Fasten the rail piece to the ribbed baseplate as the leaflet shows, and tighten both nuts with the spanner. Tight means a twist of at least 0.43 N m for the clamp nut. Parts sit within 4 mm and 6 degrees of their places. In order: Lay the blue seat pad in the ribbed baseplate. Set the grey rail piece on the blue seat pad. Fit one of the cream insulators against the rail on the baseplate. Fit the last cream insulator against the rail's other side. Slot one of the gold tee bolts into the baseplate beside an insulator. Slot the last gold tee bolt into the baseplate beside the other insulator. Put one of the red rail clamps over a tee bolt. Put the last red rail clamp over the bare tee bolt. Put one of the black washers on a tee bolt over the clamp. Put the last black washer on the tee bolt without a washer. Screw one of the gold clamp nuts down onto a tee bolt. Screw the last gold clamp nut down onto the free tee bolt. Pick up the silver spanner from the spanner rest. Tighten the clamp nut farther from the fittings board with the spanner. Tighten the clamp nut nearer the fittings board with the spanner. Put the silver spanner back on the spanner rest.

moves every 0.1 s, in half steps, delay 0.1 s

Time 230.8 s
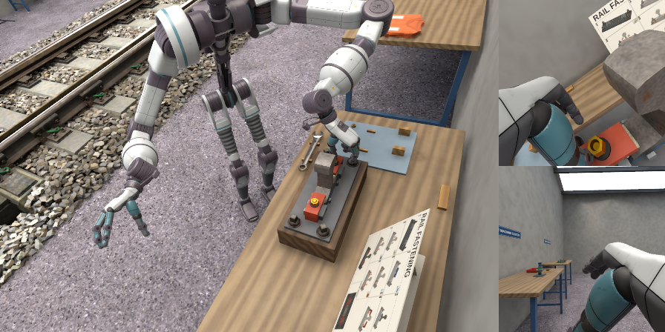C545 R359710391514560422439443445119t521486652i530630654m506630655e326724550 L554729469500600500415500553029t517477653i522411654m509446593e601642569

L500500468t504494500
L486500472t506496500e487498470
L476500477e485498470
L468500487t506503501e486502474
L466502499t505505501
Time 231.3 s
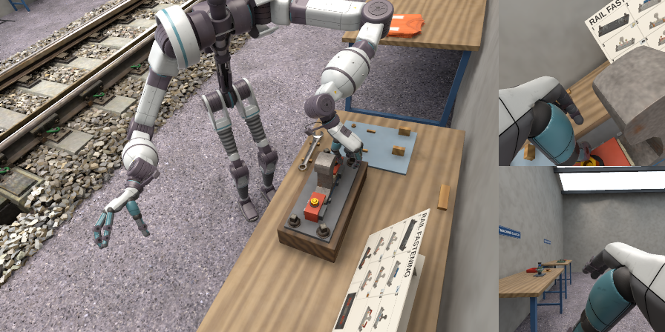C545 R359710391514560422438443445119t521486652i530630654m506630655e326724550 L554729462500600500415500553017t519465652i522411654m509446593e599642564

L470504513t503507501
L478502522t500507501
L490500528t498506501
L502502532t496506501
L513502530t494505500
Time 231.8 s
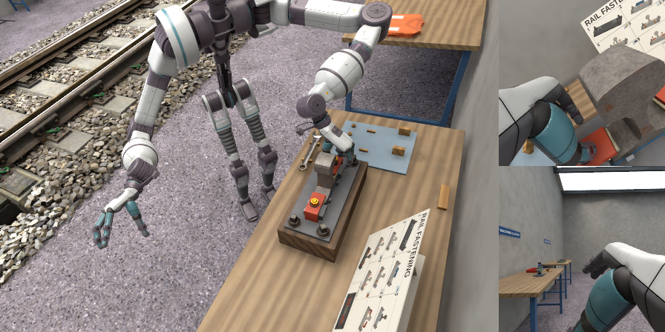C545 R358710391514560422438443445119t521486652i530630654m506630655e326724551 L547729465500600500415501553022t527471653i522411654m509446593e598644563

L524502523t493501500e512492525
L530502512t492497499e512490521
L534500499t495495499
L530502487t497493499
L523498476t500492499
